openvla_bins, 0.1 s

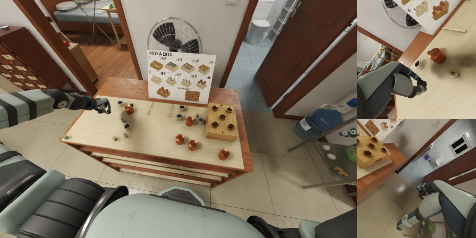R 506 86 341, 1 58 82, 23 -80 56, 81, tips 13 -10 103, 18 89 104, 3 90 105, -11 90 102. L -400 -48 680, -1 57 82, -11 81 -57, 5, tips 12 -25 105, 13 -50 106, 5 -36 58, -9 -34 51. Base. Head 11 54. Camera 615, 0 -58 -81

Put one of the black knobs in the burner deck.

128 128 128 128 128 128 255 128 128 128 128 128 128 128 128 128 128 128 128 146 130 125 128 132 133 0 128 128 128 128 128 128 128 128 128 128 128 128 128 128 128 128 128
